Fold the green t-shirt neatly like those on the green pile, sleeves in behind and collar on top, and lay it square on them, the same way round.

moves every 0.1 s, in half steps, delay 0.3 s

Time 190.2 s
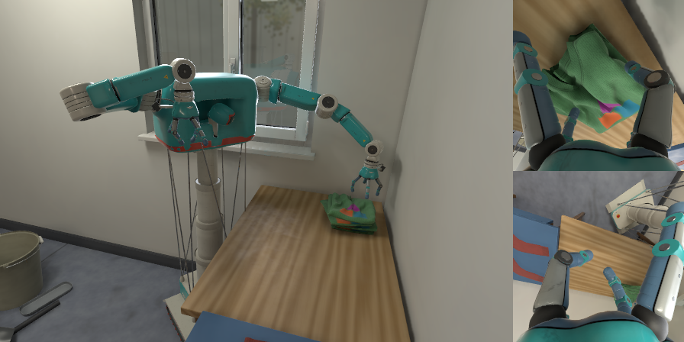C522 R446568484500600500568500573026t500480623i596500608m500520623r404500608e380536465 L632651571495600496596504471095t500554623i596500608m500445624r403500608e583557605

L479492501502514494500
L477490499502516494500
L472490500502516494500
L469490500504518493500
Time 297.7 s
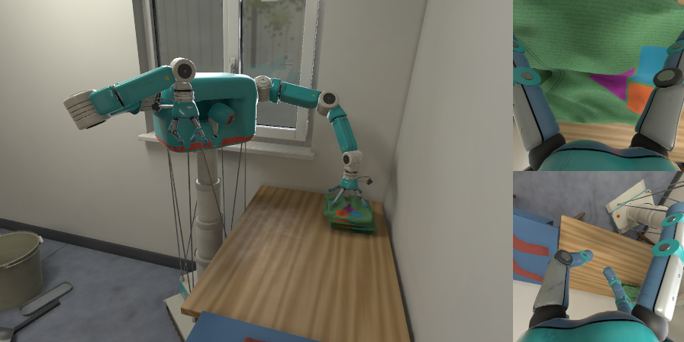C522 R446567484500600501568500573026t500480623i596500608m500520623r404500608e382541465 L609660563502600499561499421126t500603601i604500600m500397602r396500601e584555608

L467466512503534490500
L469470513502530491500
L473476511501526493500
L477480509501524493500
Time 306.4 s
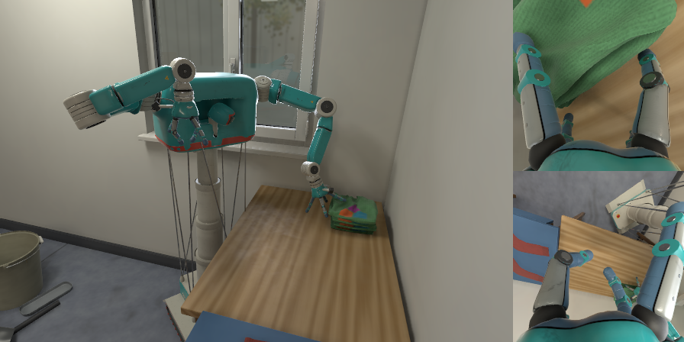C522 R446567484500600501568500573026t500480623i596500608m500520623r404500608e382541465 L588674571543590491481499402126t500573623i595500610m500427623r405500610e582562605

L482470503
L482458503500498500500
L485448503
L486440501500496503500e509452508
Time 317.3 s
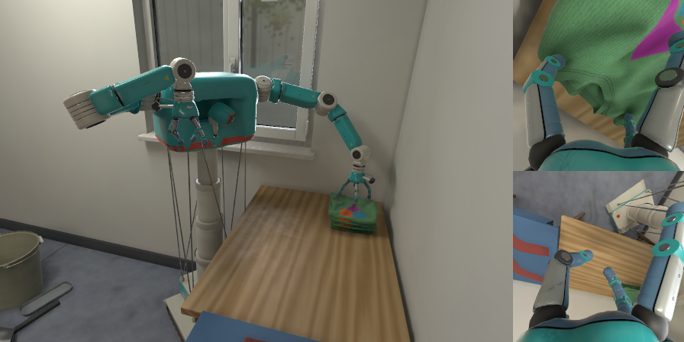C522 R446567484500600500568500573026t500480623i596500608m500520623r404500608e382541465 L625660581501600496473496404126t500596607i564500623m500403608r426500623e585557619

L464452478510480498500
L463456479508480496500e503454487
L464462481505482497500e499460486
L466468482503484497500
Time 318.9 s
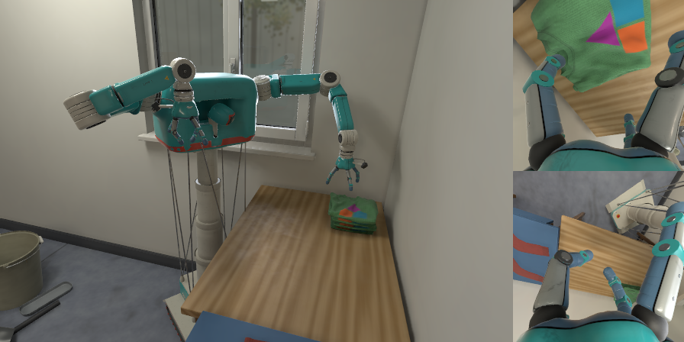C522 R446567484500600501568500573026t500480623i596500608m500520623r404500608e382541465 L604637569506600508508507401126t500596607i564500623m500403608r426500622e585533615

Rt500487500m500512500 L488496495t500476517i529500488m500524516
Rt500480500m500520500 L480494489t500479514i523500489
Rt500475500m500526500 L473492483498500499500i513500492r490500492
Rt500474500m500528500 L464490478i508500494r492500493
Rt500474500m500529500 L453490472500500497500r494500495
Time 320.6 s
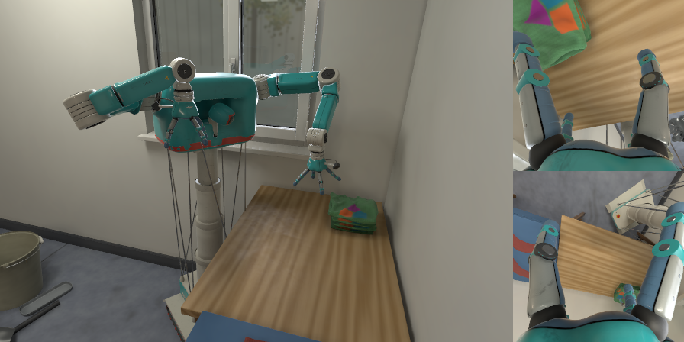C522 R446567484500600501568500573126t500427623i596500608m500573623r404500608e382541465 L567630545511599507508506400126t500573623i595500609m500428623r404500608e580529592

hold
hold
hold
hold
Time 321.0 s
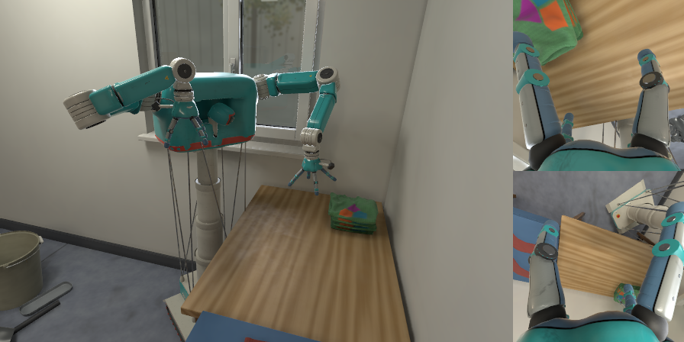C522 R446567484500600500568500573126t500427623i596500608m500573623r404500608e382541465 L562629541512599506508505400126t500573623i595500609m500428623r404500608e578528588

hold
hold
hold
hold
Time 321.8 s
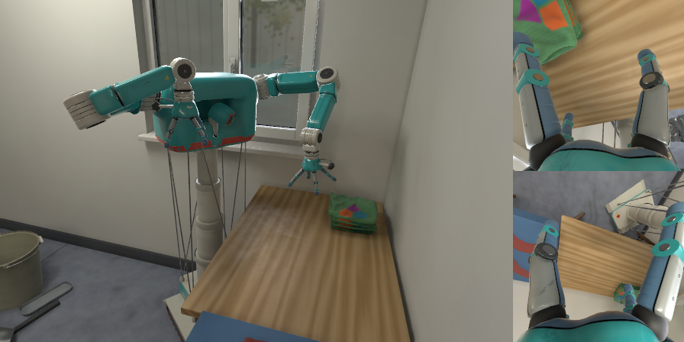C522 R446567484500600501568500573126t500427623i596500608m500573623r404500608e382541465 L562629541512599506508505400126t500573623i595500609m500428623r404500608e578528588

hold
hold
hold
hold
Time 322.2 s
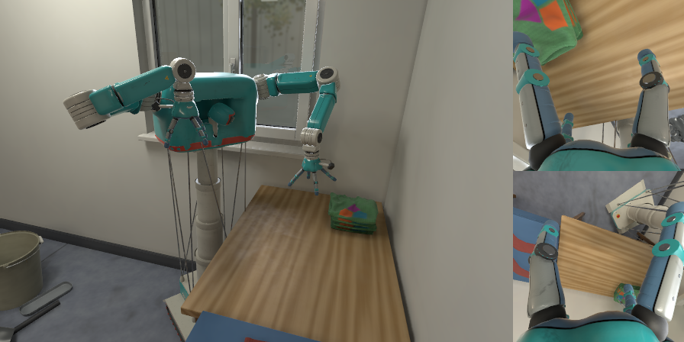C522 R446567484500600501568500573126t500427623i596500608m500573623r404500608e382541465 L562629541512599506508505400126t500573623i595500609m500428623r404500608e578528588

done
